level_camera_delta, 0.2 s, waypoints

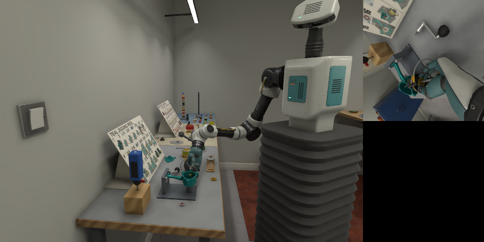R 34 429 910, -4 9 -100, -36 93 10, 17, tips 12 30 124, 24 61 125, 6 64 125, -10 40 62, -21 40 56. Base. Camera 1300, 0 21 98, 100 2 0

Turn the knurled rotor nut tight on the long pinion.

R501502500492499438484t505516496i498494498m499491497r500500497l501500499 B500500500
